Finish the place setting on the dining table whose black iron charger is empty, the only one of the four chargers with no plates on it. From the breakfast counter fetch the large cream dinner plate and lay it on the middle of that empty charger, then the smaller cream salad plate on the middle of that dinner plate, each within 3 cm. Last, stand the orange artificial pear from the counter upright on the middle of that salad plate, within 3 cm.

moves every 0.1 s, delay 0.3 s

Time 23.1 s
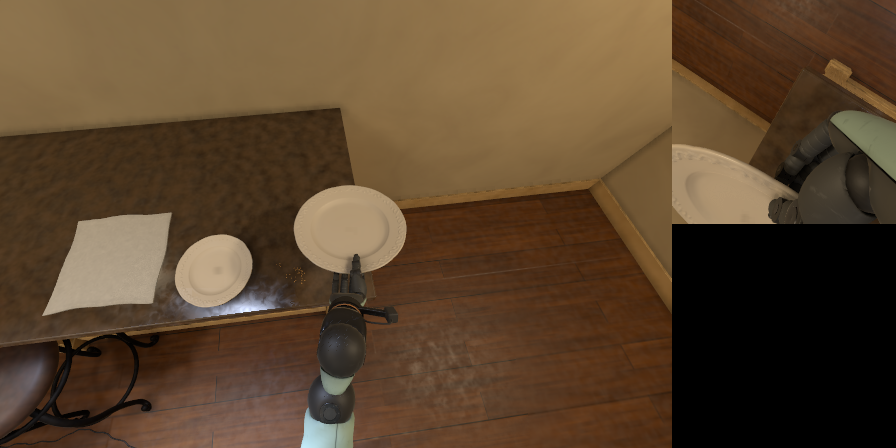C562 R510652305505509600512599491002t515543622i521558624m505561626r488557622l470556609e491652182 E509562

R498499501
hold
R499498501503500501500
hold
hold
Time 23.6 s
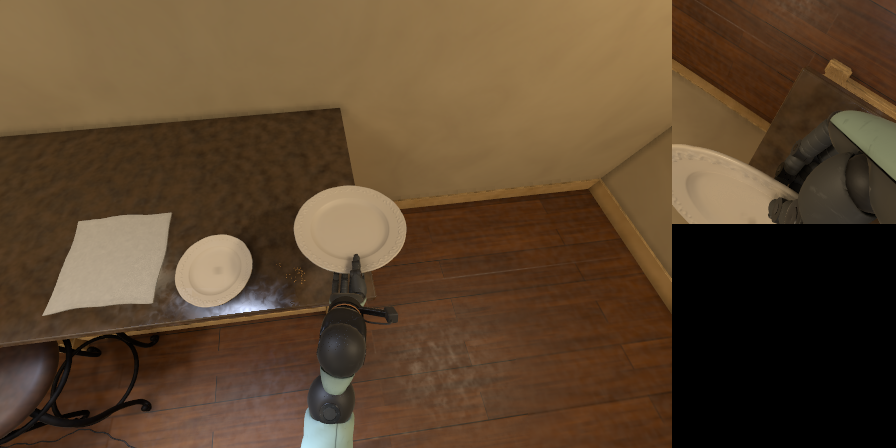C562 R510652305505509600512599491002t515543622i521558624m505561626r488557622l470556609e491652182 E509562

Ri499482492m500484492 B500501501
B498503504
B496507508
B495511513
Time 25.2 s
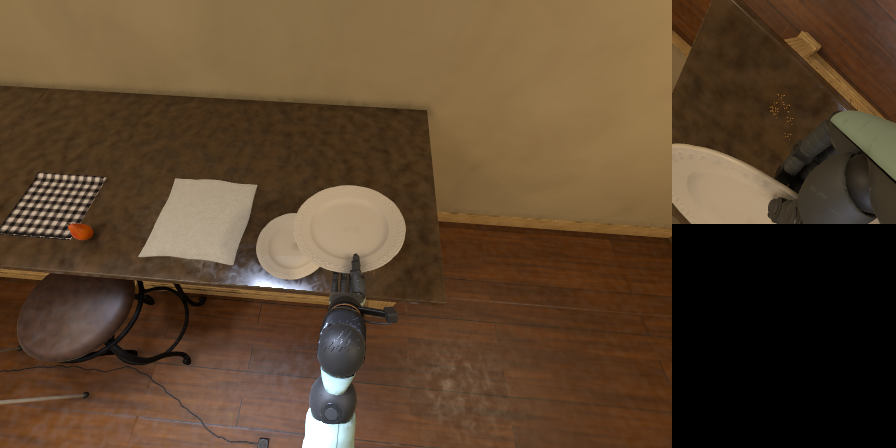C562 R510652305505508600511599491002t516543622i521559624m505561626r488557622l470556609e488652181 E509562

B472550560
B471552563
B470554565
B468555567
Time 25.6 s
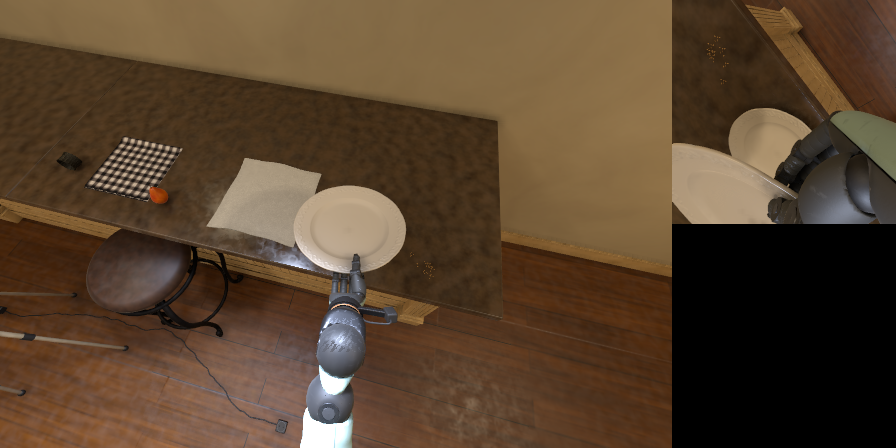C562 R510652305505508600512599491002t516543622i521559624m505561626r488557622l470556609e491652182 E509562

B467557570
B466559572
B466560573
B465561574
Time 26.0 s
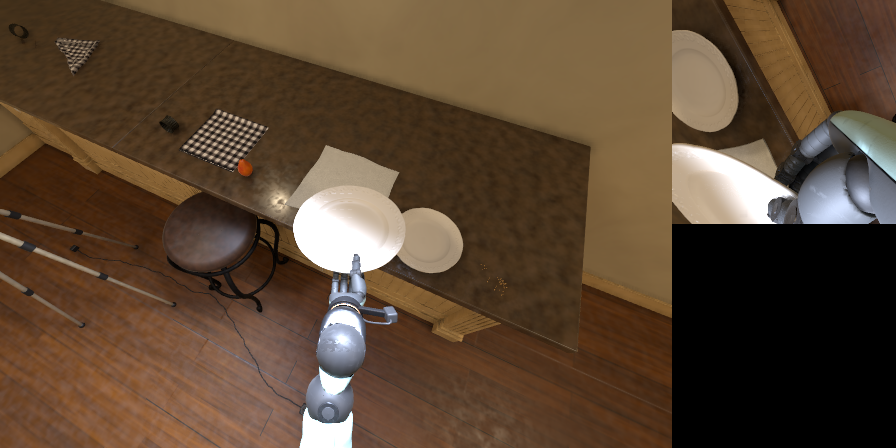C562 R510652305505508600512599491002t516543622i521559624m505561626r488557622l470556609e487652181 E509562

B464562575
B464563576
B463563577
R499499500502500499500 B463563577
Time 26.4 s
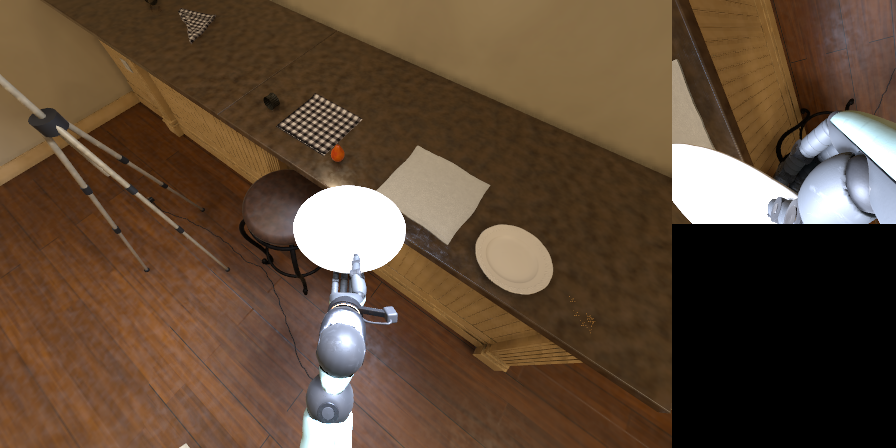C562 R510652305505508600512599491002t516543622i521559624m505561626r488557622l470556609e487652181 E509562

R499499500 B463564578
B463564578
B463563577
B463563577
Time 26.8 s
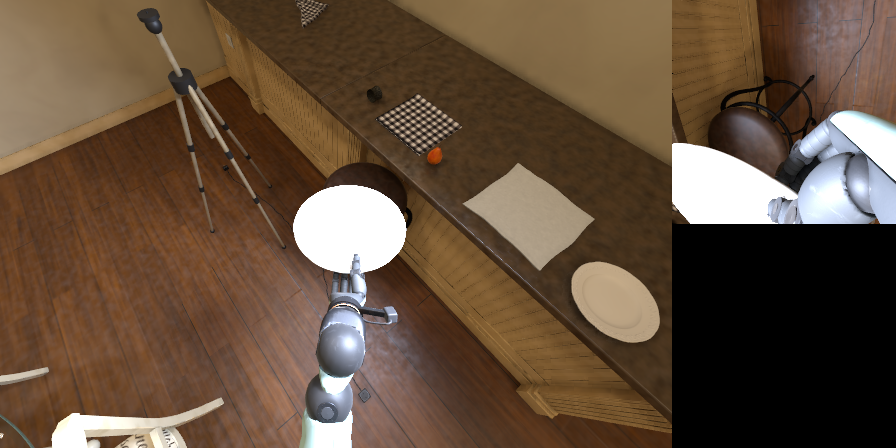C562 R509652305505508600513599491002t516543622i521559624m505561626r488557622l470556609e487652181 E509562

B464563576
B465562575
B465560574
B465559573
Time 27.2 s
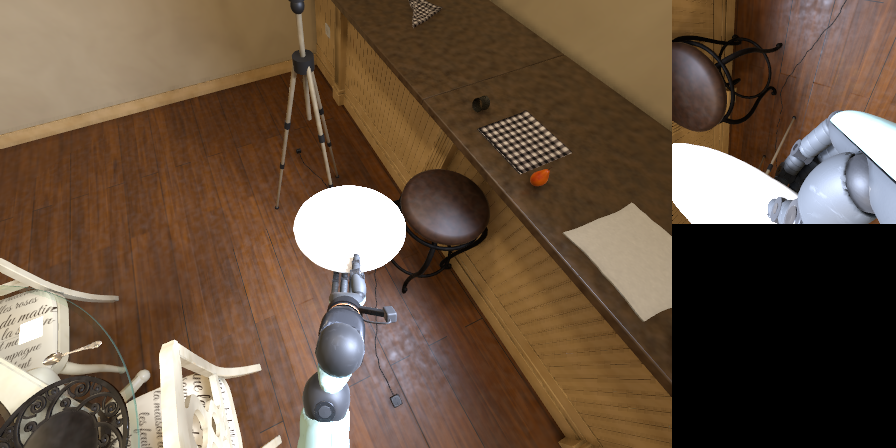C562 R510652305505508600513599491002t516543622i521559624m505561626r488557622l470556609e487652181 E509562

B466558571
B468557569
B469555566
B470553564
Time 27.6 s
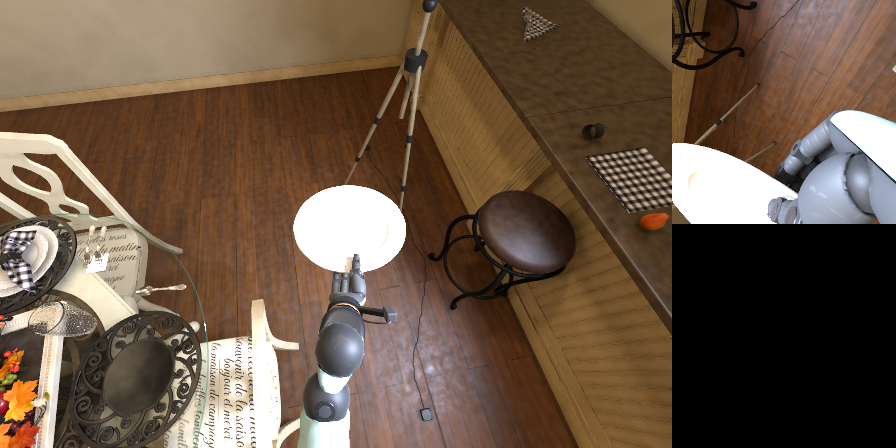C562 R510652305505508600513599491002t516543622i521559624m505561626r488557622l470556609e491652182 E509562

R499498500501500499500 B471552562
R499498500 B473549559
R499498500502500501500 B474547556
B475544554
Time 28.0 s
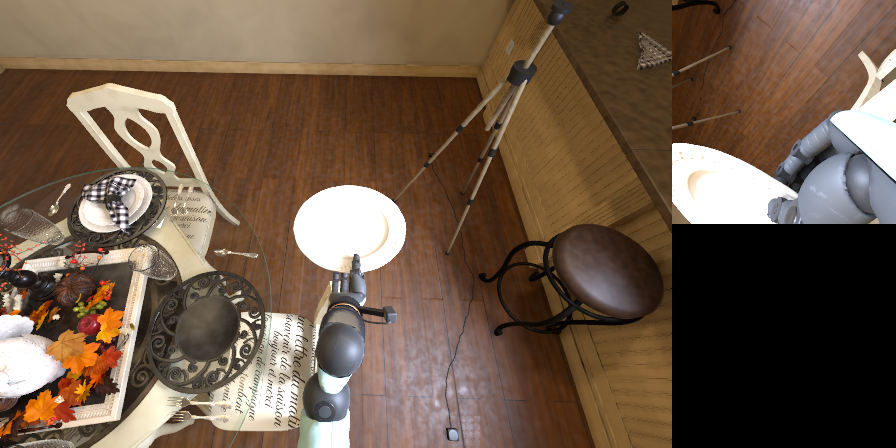C562 R510652305505509599513599491002t516543622i521559624m505561626r488557622l470556609e487652182 E509562

B477542551
B479539547
R499498501 B481536543
B482533539
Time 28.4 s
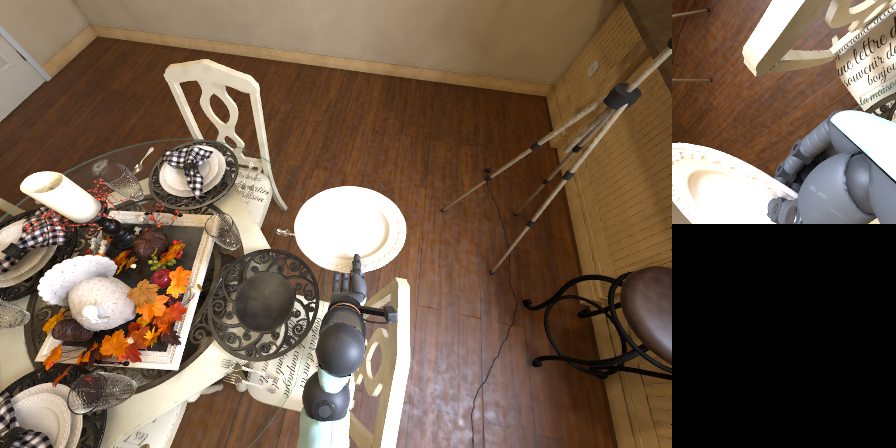C562 R510652305505509599513599490002t516543622i522559624m505561626r488557622l470556609e491652183 E509562

B484530536
B486527532
B488524528
B490520524
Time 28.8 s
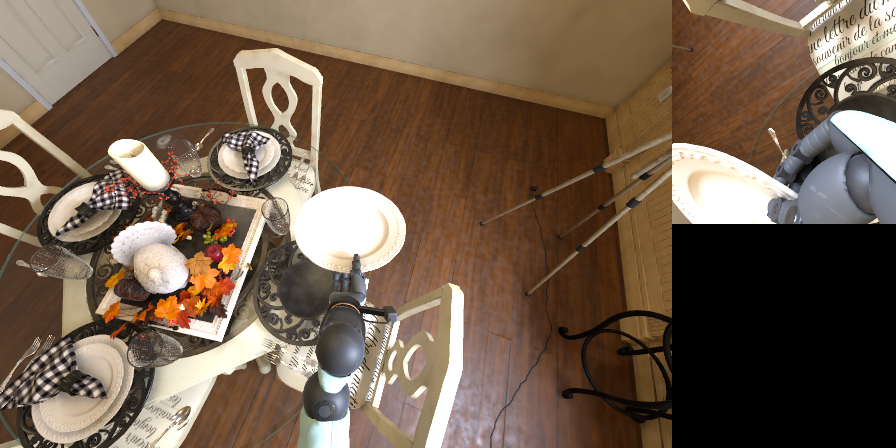C562 R510652305505509599513599490002t516543622i521559624m505561626r488557622l470556609e489652182 E509562

B491517520
R499498501502500499500 B493513516
R499498500503500500500 B495510512
R499498501503500501500 B497506507
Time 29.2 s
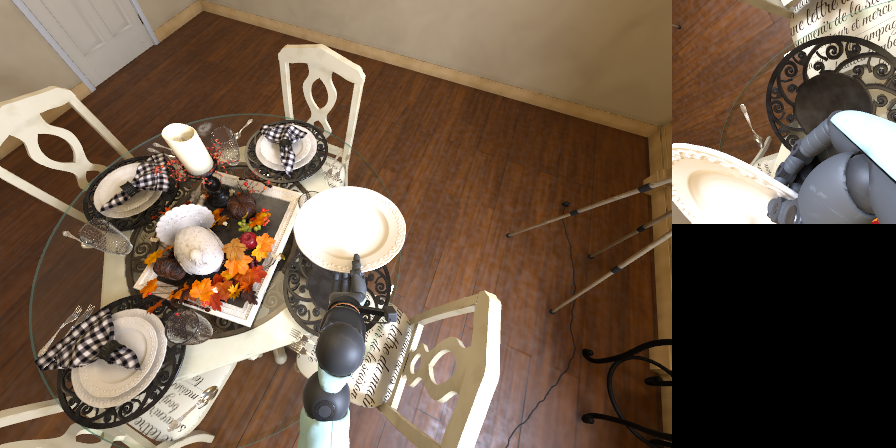C562 R510652305505509599513599490002t516543622i521559624m505561626r488557622l470556609e490652182 E509562

hold
hold
Rt506534478i499484494m500482491r500496499
R499498501503500501500
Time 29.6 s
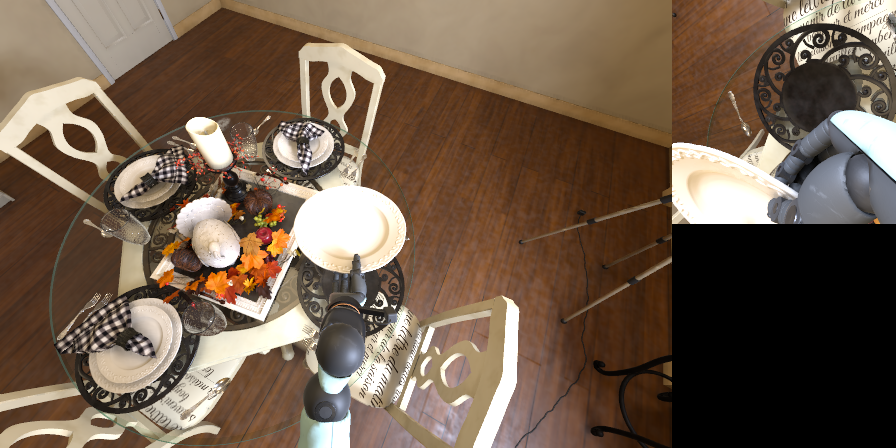C562 R510652305505509599512599491002t516543622i522559624m505561626r488557622l470556609e491652182 E509562

hold
hold
R499498500
hold
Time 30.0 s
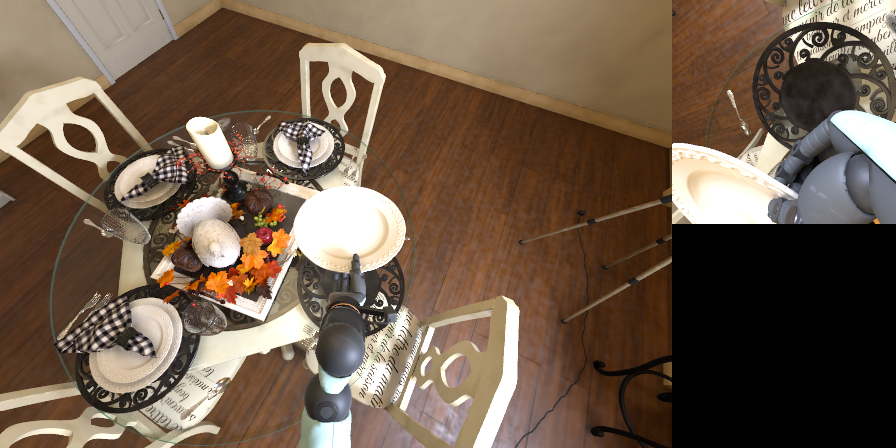C562 R509652305505508600512599491002t515543622i522559624m505561626r488557622l470556609e491652182 E509562

hold
hold
R502506499502499499500
R503515498501498498500
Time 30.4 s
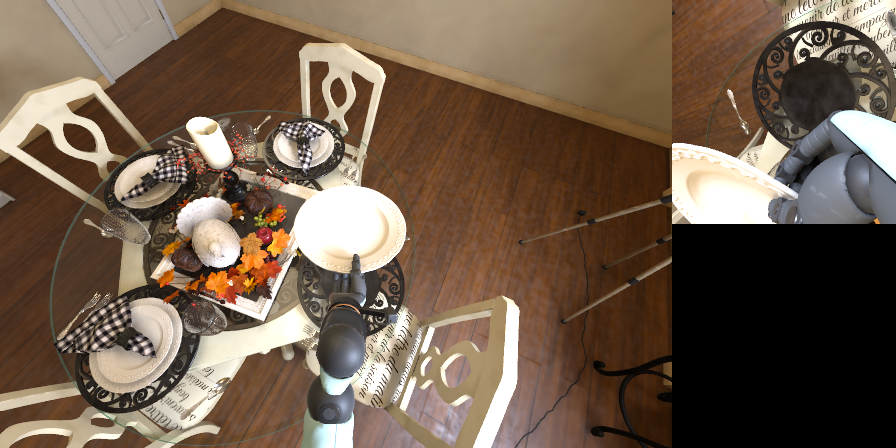C562 R510652305505508600512599491002t515543622i522559624m505561626r488557622l470556609e491652182 E509562

R505528495500498496500
R507538494500497495500
R510545492499496496500
R510547492499496497500
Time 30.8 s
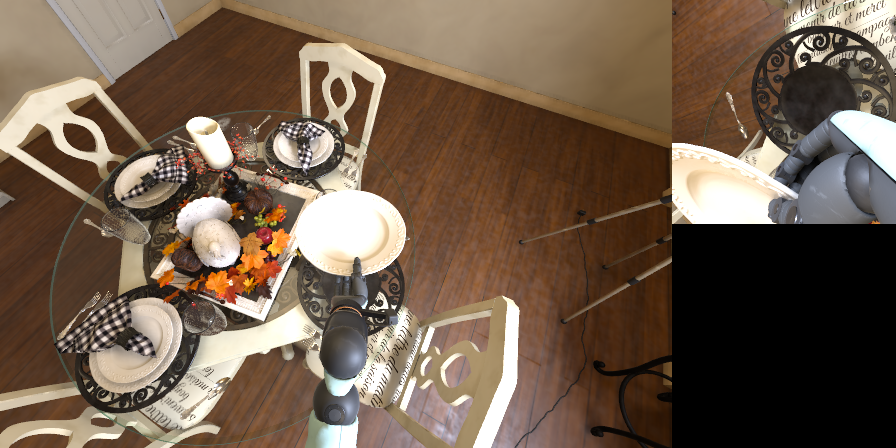C562 R511659304503509600516598490002t515543622i521559624m505561626r488557622l470556609e490652179 E509562

R509547493500496499500
R509548493500496500500
R510548493501496501500
R508547493501497503500
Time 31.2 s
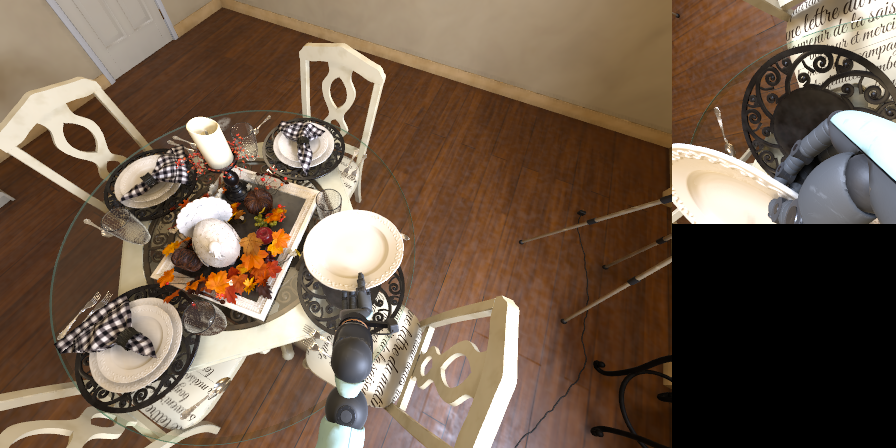C562 R514678301498513599521597488002t515543622i522559624m505561626r488557622l470556609e489651175 E509562

R506546496501497505500
R504545498502496506500
R502542499502497507500
R501539500500498508500
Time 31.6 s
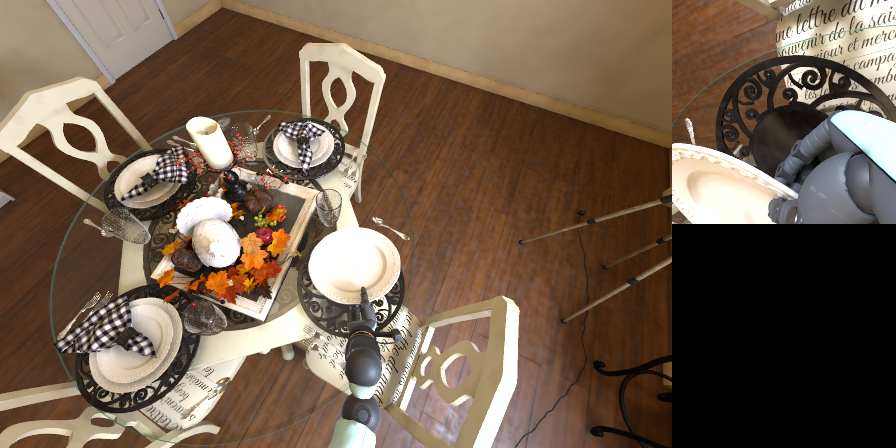C562 R518700298492514599519597487002t515543622i522559624m505561626r488557622l470556609e487651175 E509562

R501532501498498506500
R501525501496499503500
R500520500493500501500
R499516500491500500500
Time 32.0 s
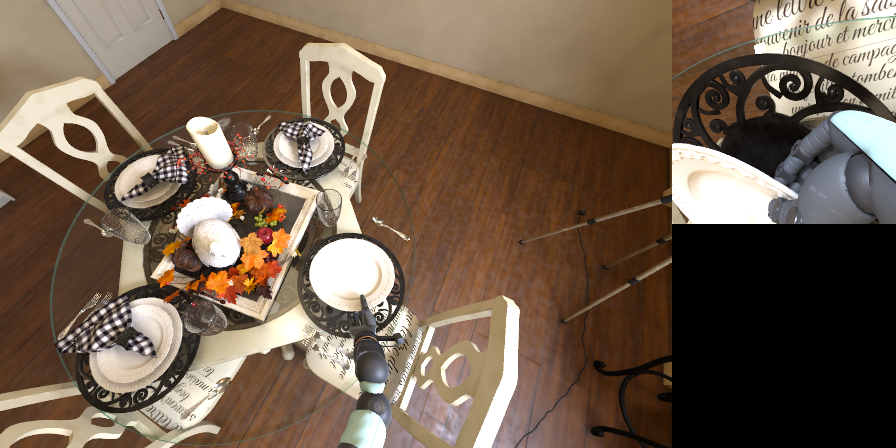C562 R519720298486515598509599486003t515543622i522559625m505562626r488557622l470556609e491652184 E509562

R500512501490500499500
R500511502490500499500r500494498
R500511501490500499500
R500510501490500499500t508534479i499482493m500481491l500498500
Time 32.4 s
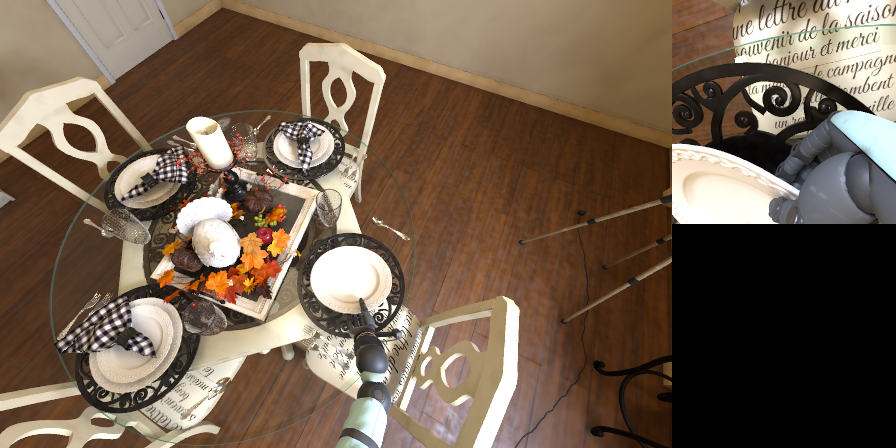C562 R519728298486529595510595472001t515544621i521559624m505561626r488557622l470556609e494651189 E509562

R499508501492500499500
R500505501495501500500t507532480i498480492r500494497
hold
hold
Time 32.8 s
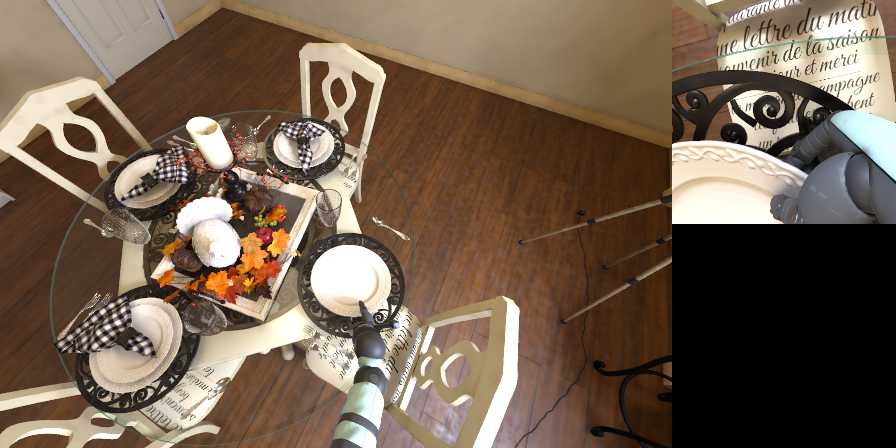C562 R519734298487543589512590458000t516546621i522560625m505559626r488557622l470555609e495651194 E509562

hold
hold
Ri498480491m500481490r500495498
R500500500
R501501500
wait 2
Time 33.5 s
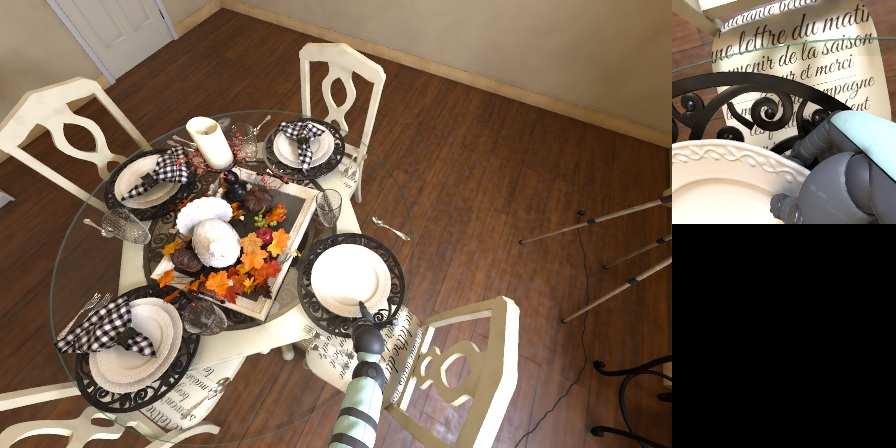C562 R519734298488545588512589456000t516546621i522559625m505559626r488557622l470555609e496651195 E509562

hold
R500499501499500500500t506525485i499484493m500483490r500496499
R500500501497500500500t504517492i499489496m500488494r500497499
R499499501497499500500t501506498i500496499m500496498r500499500
R499499501498499500500t500500499i500501500m500501500r500500499
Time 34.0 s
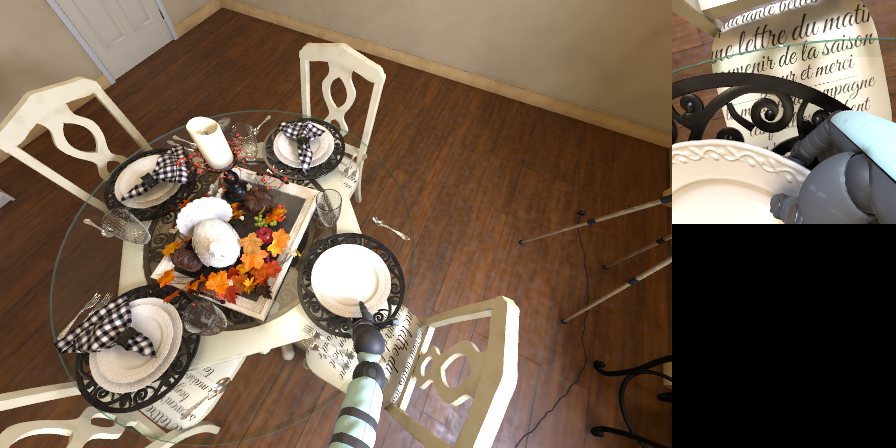C562 R519735298487545588512589456000t516546621i522559625m505559626r488557622l470555609e496651195 E509562

R499499501497500501500t500500499r500501500l500501500
R500499501497500501500r500500499
R500498500497500500500
R499499498496500499500t500498500i500503500m500502500r500502499l500502500
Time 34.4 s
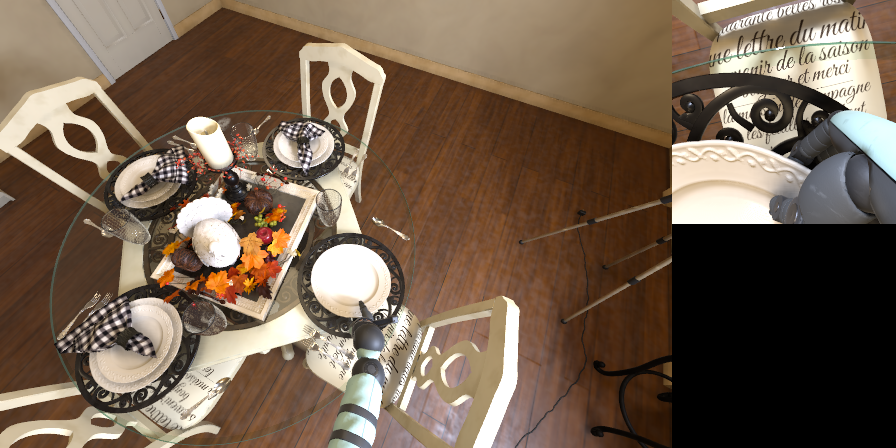C562 R519735298487549586513587453000t515545621i522560625m505560626r488558622l470555609e496650196 E509562

R500499495493500499500t500490502i501508500m500506499r499506499l499505499
R501498491491500499500t500485503i501509500m500508499r499508499l498511500
R502498489489500499500i500504500m500504499r499507500l498508499
R502499486487500498500m500501500r500503501l499506499
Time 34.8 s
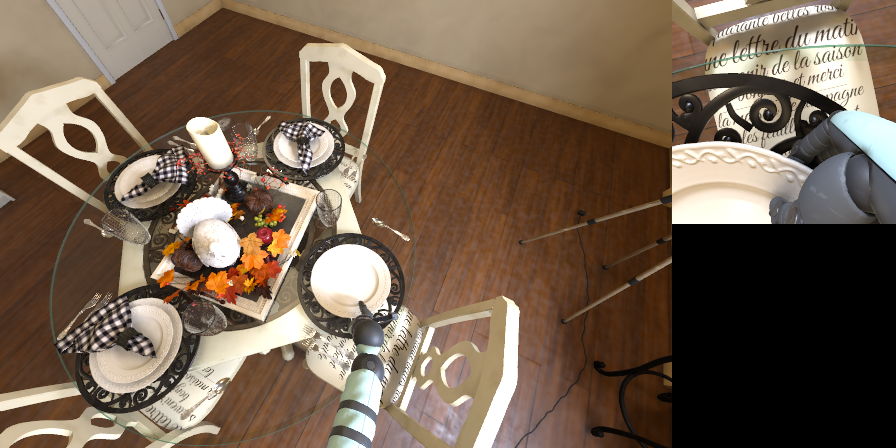C562 R518735297488555583513584447005t515543621i522562625m505562626r488560621l469560610e496650198 E509562

R503498486487500498500t500497501i500498500m500498500
R502498485488500499500r500499500
R502498485491500499500i500498500r500498499l500498501
R502497484493500499500t500497500i500500499m500500499r500501500l500499501
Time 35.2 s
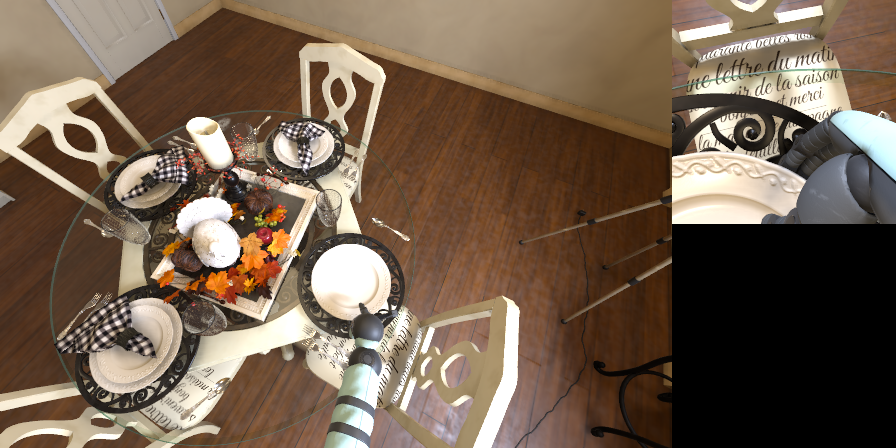C562 R519735291489568572516573433025t515529624i522569625m505568625r487569622l467570609e496650199 E509562

R502493485t500494500i500505500m500505500r500505500l499502501
R502487488498500500500t500498500i500501500m500502500r500501500l500499500
R502478491500498499500t500497500i500503501m500504501r500503500l500502500
R503471498502494499500m500502500r500501500
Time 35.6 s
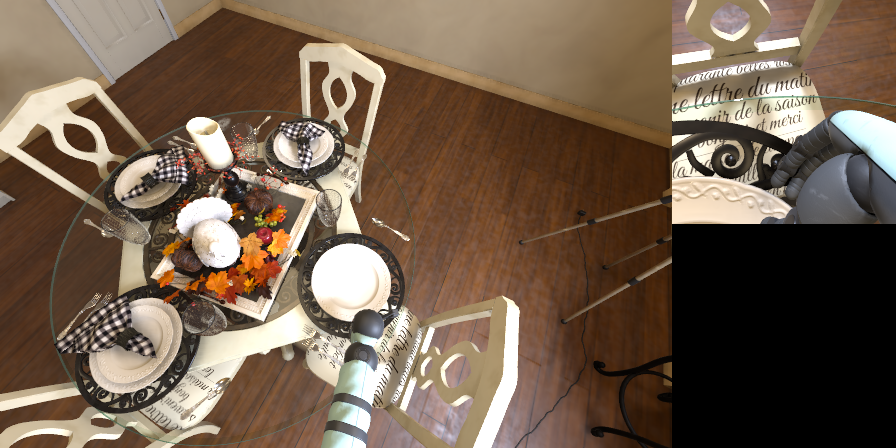C562 R520733284490577563517564425026t515526624i522568625m505567625r487568622l467570609e495650197 E509562

R503468507504485497500t500495500i501505500m500505500r500505500l499505500
R505465517507475494500t500492500i501508500m500507500r499507500l498508500
R504465524509468492500t500490500i501510500m500510500r499510500l498509500
R506466528510464490500t500489500i501510500m500511500r499511500l498509500
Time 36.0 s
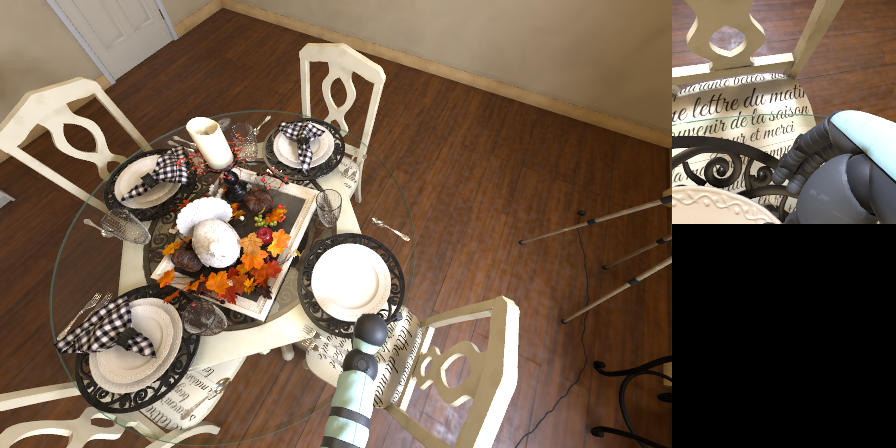C562 R521723282486577563523564427034t515522624i523572626m505572625r487572622l467572610e493651193 E509562

R506465531510461487500t500489500i501510500m500511500r499511500l498510499
R505463532509460485500t500489500i501510500m500510500r499510500l498509498
R504463533508460483500l499506499
R504463532508461481500
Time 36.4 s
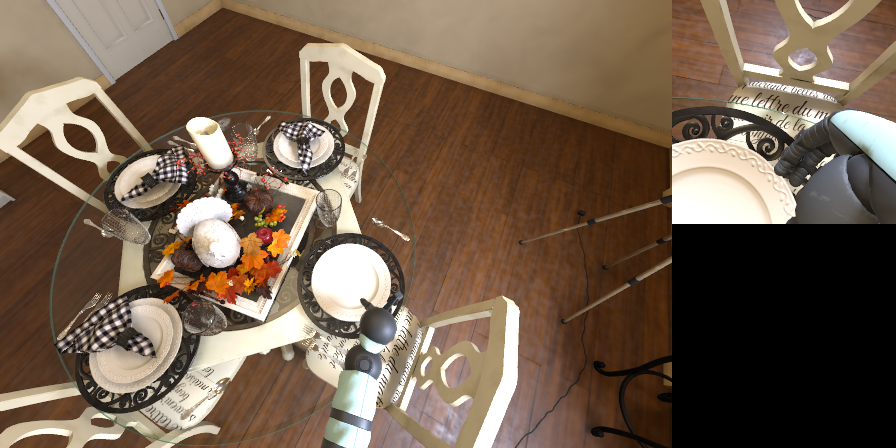C562 R523707293464571560562566458058t515511625i524584626m505584625r486584622l464584610e494651194 E509562

R503463532507461478500
R503462532506462477500
R501461533505462475500
R501462531505463474500
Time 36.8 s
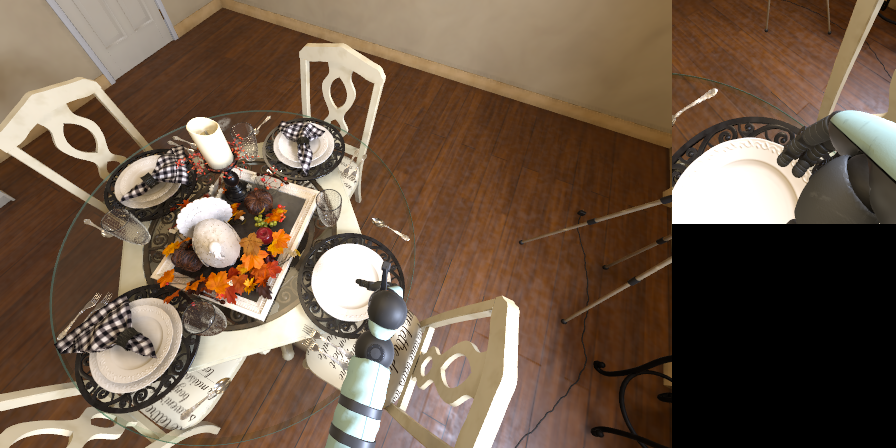C562 R524693305453576545586550506075t515502625i525592626m505592625r485592622l463592608e496650200 E509562

R500463531505463473500
R501463531504464471500
R499464530503467471500
R498467527503470472500
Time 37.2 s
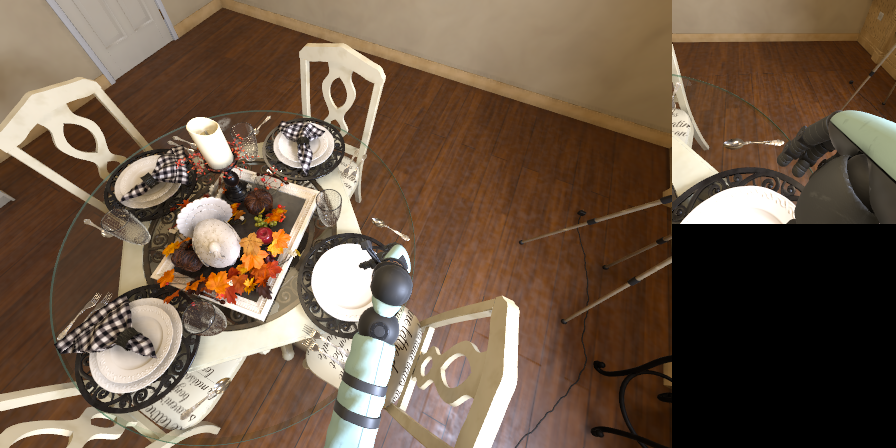C562 R526674320467591525575510565076t515501625i525592626m505592625r485592622l463592608e500646212 E509562

R500476520502478478500
R500484513502486485500
R499492506501493493500
R500498502500498498500
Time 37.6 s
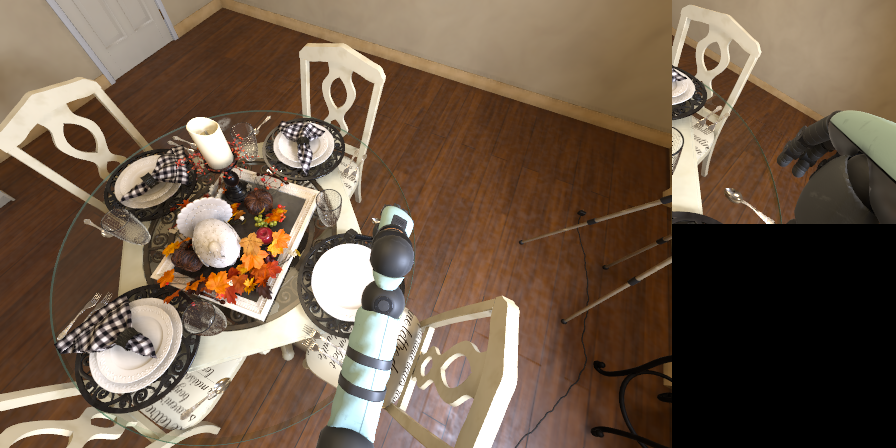C562 R527660331495598520538484591076t515501625i525592626m505592625r485592622l463592608e502643220 E509562

hold
hold
hold
B501498497
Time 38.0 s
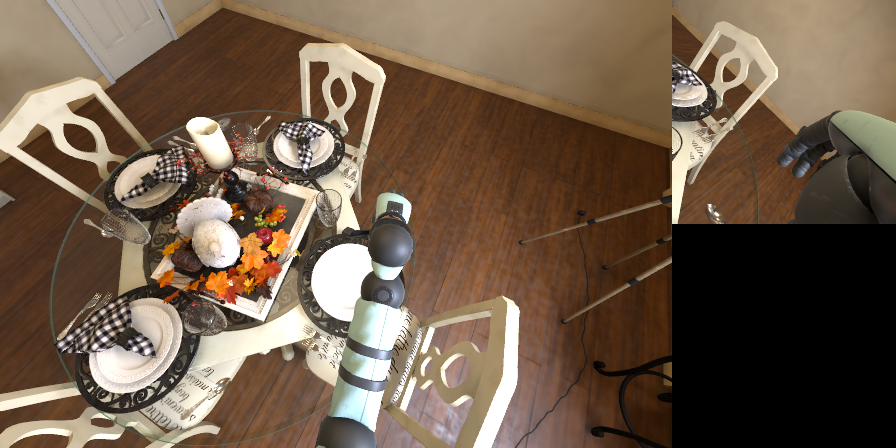C562 R527656335506598521523479595076t515501625i525592626m505592625r485592622l463592608e502642223 E509562

B503494492
B505489486
B507485480
B509481474
R500499500 B511476468
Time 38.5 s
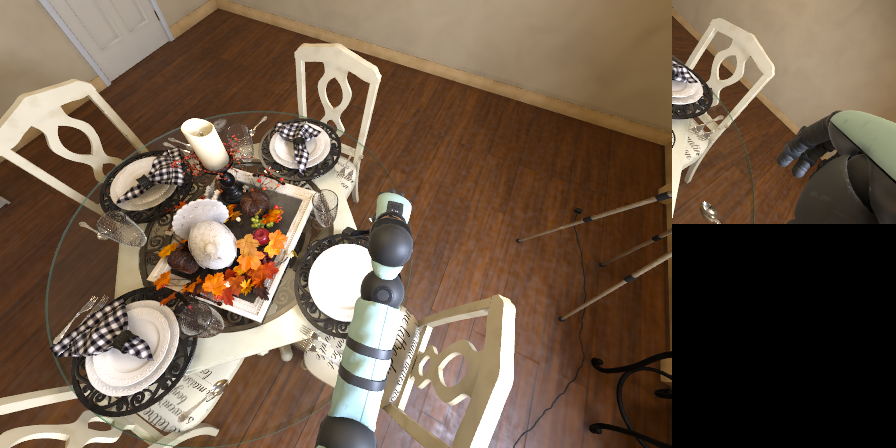C562 R527656335506598521523478595076t515501625i525592626m505592625r485592622l463592608e502642223 E509562

B513471463
B514467458
B515464452
B517461447
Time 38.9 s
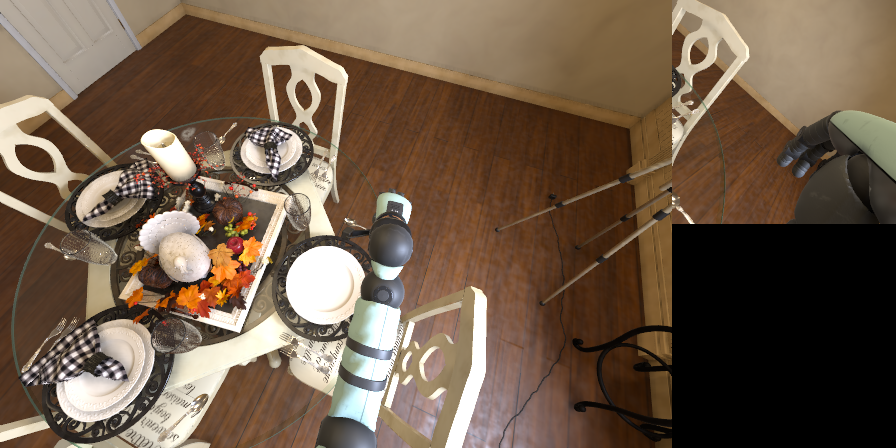C562 R527656335506598521523478595076t515501625i525592626m505592625r485592622l463592608e502642223 E509562

B519457443
B520453439
B520450435
B521448431
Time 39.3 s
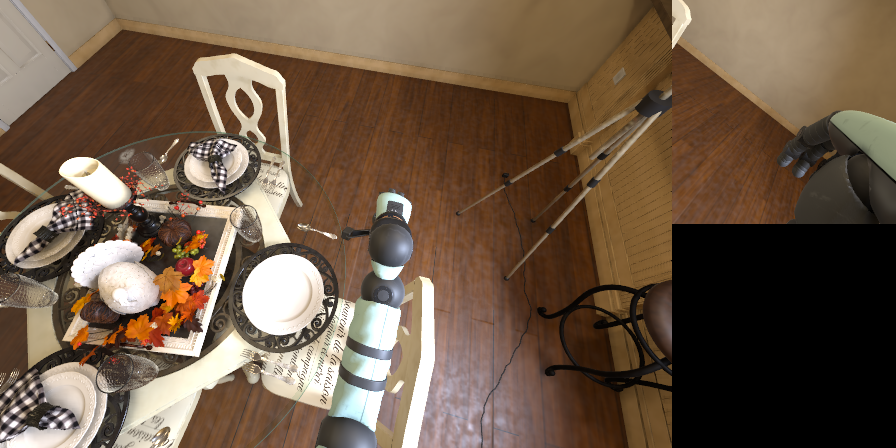C562 R527656335505598521523478595076t515501625i525592626m505592625r485592622l463592608e502642223 E509562

B522445428
B523442425
B524441422
B524440421
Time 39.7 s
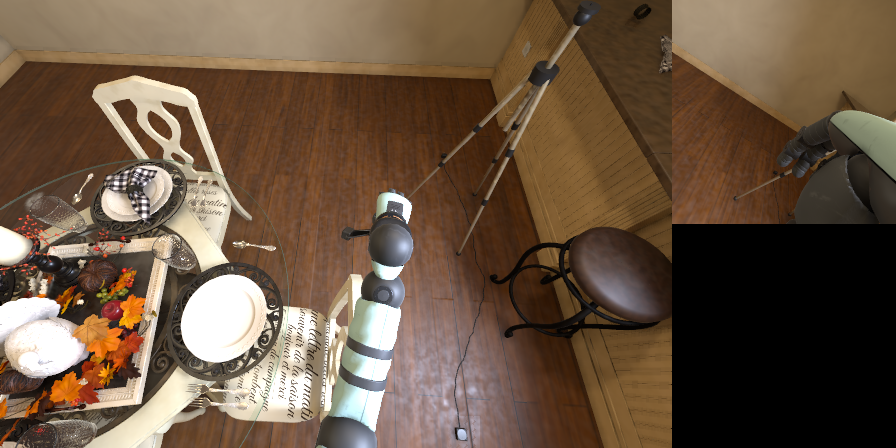C562 R527656335505598521523478595076t515501625i525592626m505592625r485592622l463592608e498642222 E509562

B525438419
B525437418
B525436417
B525436417
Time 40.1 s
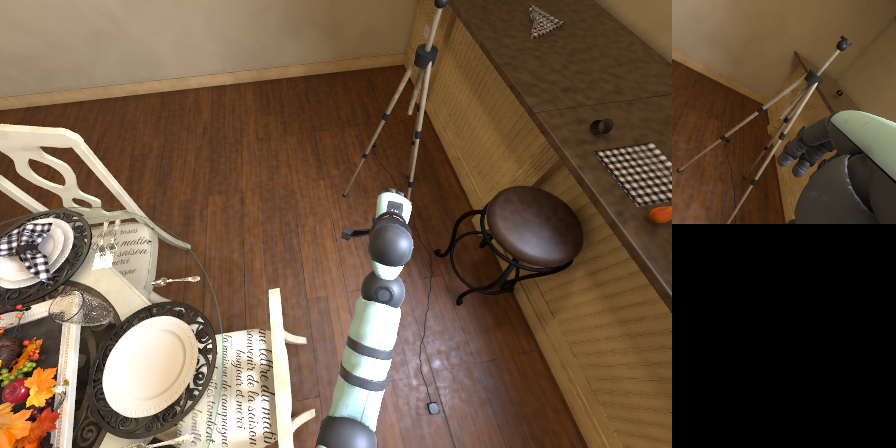C562 R527656335505598521523479595076t515501625i525592626m505592625r485592622l463592608e502642223 E509562

B525437417
B525438418
B525438419
B524439420
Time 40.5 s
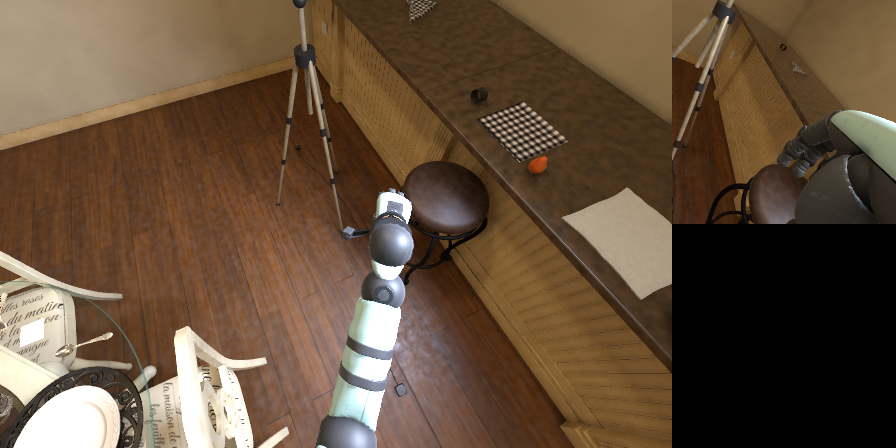C562 R527656335505598521523479595076t515501625i525592626m505592625r485592622l463592608e502642223 E509562

B524441422
B523442425
B522444428
B522447431
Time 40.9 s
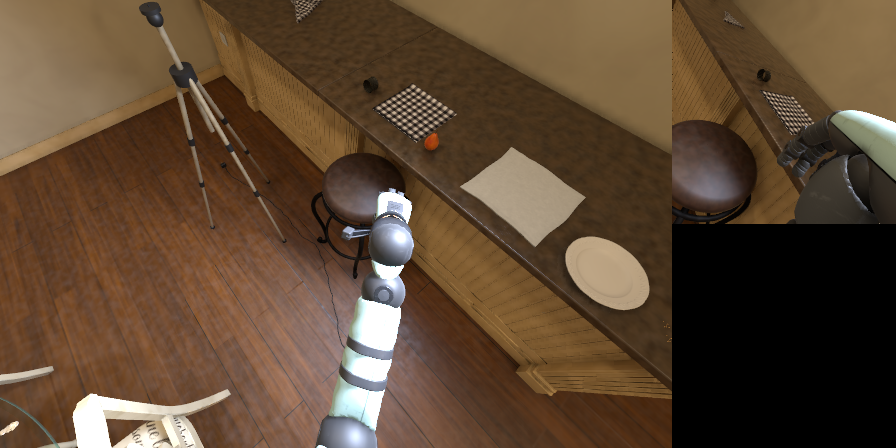C562 R527656335505598521523479595076t515501625i525592626m505592625r485592622l463592608e497642222 E509562

B521450434
B520453438
B518457442
B517460447
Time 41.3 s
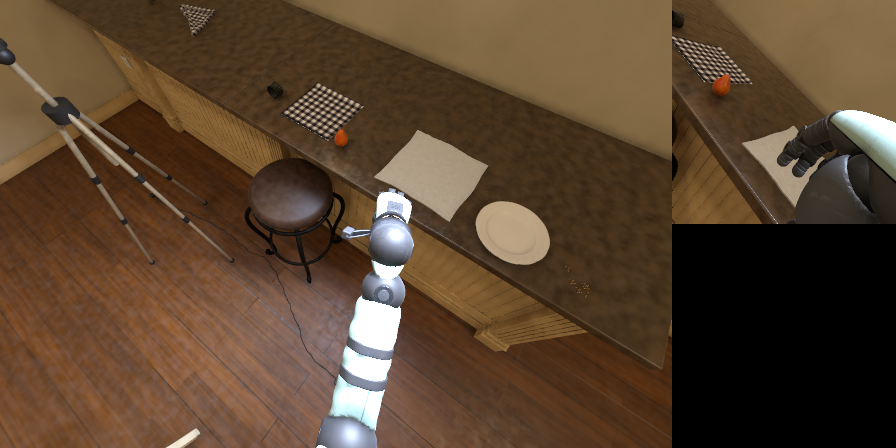C562 R527656335505598521523478595076t515501625i525592626m505592625r485592622l463592608e502642223 E509562

B516463452
B514467457
B513472462
B511476467
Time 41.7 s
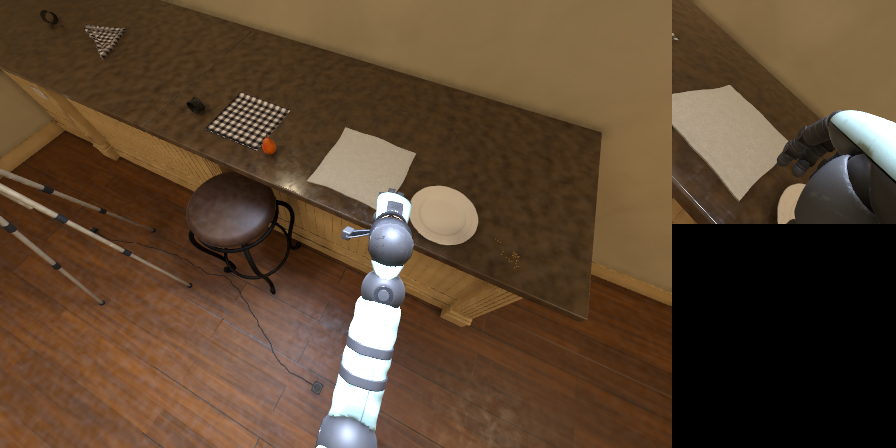C562 R527656335505598521523479595076t515501625i525592626m505592625r485592622l463592608e502642223 E509562

B509480473
B507484479
B505489485
B503494491
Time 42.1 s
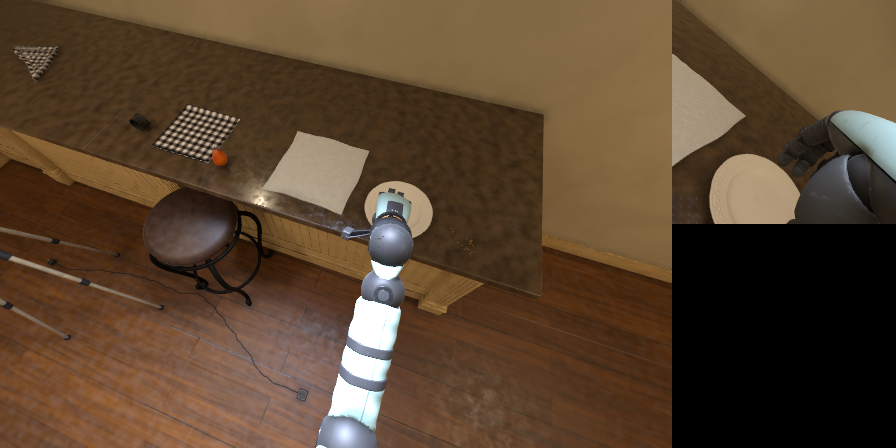C562 R527656335505598521523479595076t515501625i525592626m505592625r485592622l463592608e502642223 E509562

hold
hold
hold
hold
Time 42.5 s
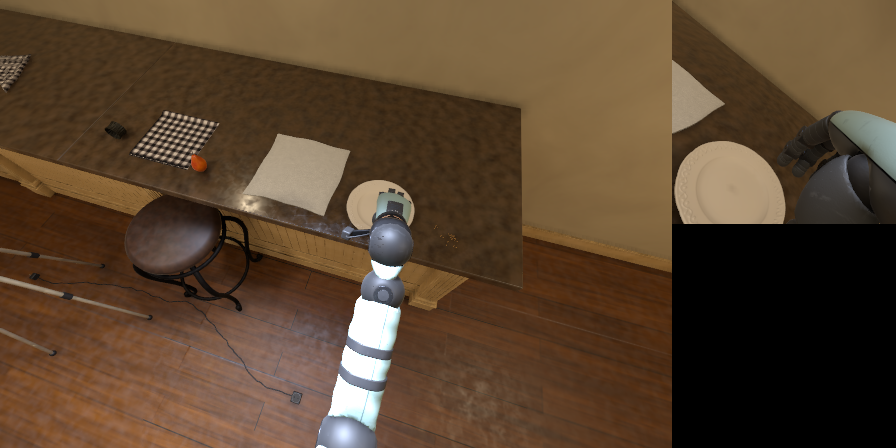C562 R527656335505598521523478595076t515501625i525592626m505592625r485592622l463592608e502642223 E509562

R500501501
R500508503499500500500
R501516507497500501500
R502529514495500502500
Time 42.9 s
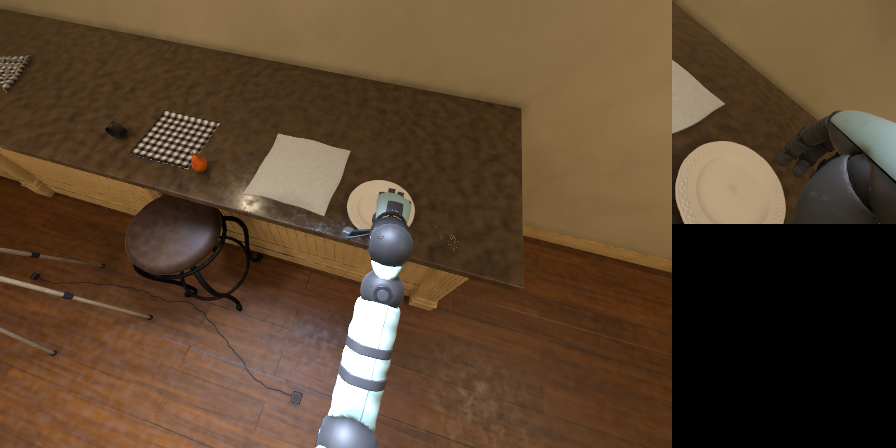C562 R527656335506598521523479595076t515501625i525592626m505592625r485592622l463592608e502642223 E509562

R504541519494500502500
R503546521492500502500
R503547520491500503500
R502543517492500502500
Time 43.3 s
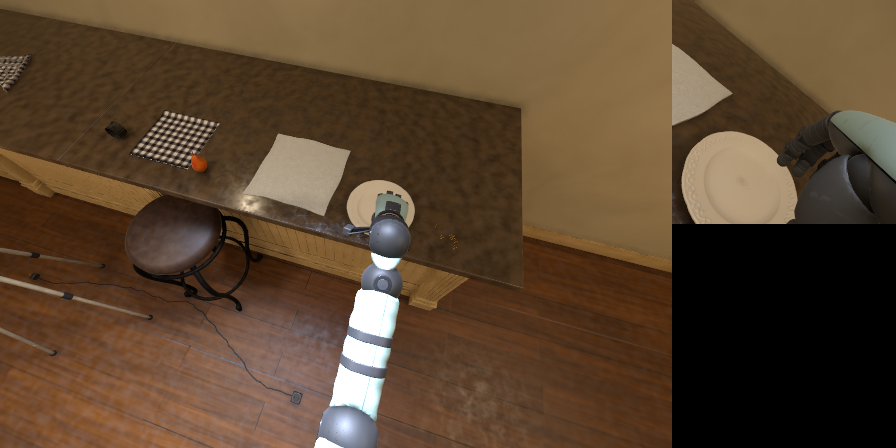C562 R528669341503599514523486596076t515501625i525592626m505592625r485592622l463592608e503639228 E509562

R502538511494500501500
R501532507496500501500
R501527503497500500500
R500520502498500500500
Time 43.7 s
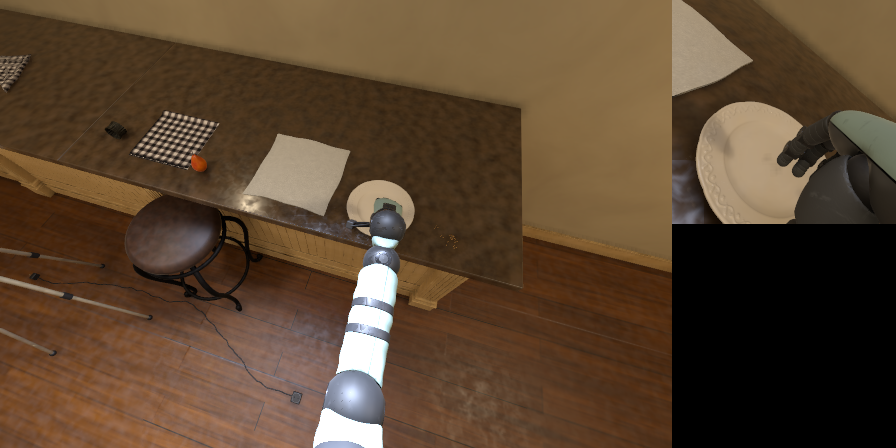C562 R528688347500600501523499597076t515501625i525592626m505592625r485592622l463592608e506631239 E509562

R499512501498500500500
R500505501
hold
hold
